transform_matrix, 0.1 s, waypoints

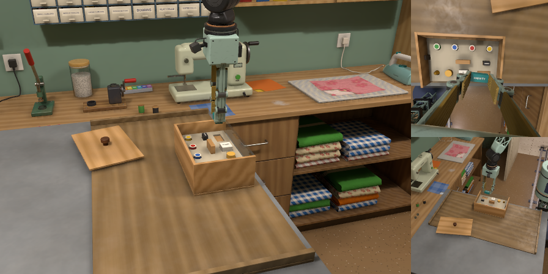R 503 -553 176, 0 -6 -100, -10 -99 6, 49. Camera 826 510 622, -23 -87 -44, -97 26 0
matrix: 0.995 -0.103 0.000 0.503 -0.103 -0.993 -0.063 -0.553 0.007 0.063 -0.998 0.176; gripper: 0.049

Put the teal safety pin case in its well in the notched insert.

matrix: 1.000 -0.025 0.001 0.496 -0.025 -0.996 -0.085 -0.569 0.003 0.085 -0.996 0.157; gripper: 0.045
